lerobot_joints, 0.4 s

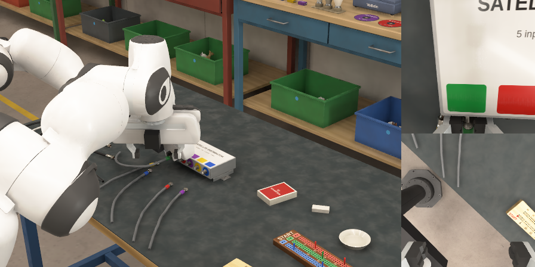R joints 126 -33 -87 108 -33 70 -188, 586 -97 269, 6 10 -99, 84 -54 -1, 80. L joints 6 41 1 88 -13 42 27, 797 279 39, 19 11 -98, 20 -98 -7, 11. Camera 48 -1336 968, 42 80 -44, 88 -48 -3
{"right_j1.pos": 126.5, "right_j2.pos": -33.5, "right_j3.pos": -86.9, "right_j4.pos": 108.4, "right_j5.pos": -33.1, "right_j6.pos": 70.0, "right_j7.pos": -188.3, "right_grip.pos": 100, "left_j1.pos": 6.3, "left_j2.pos": 41.2, "left_j3.pos": 1.3, "left_j4.pos": 88.0, "left_j5.pos": -12.7, "left_j6.pos": 41.6, "left_j7.pos": 27.2, "left_grip.pos": 14}

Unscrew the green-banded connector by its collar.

{"right_j1.pos": 126.5, "right_j2.pos": -33.6, "right_j3.pos": -87.0, "right_j4.pos": 108.3, "right_j5.pos": -33.1, "right_j6.pos": 70.1, "right_j7.pos": -188.4, "right_grip.pos": 100, "left_j1.pos": -17.1, "left_j2.pos": 41.7, "left_j3.pos": 24.5, "left_j4.pos": 96.5, "left_j5.pos": 12.6, "left_j6.pos": 27.1, "left_j7.pos": 3.5, "left_grip.pos": 26}
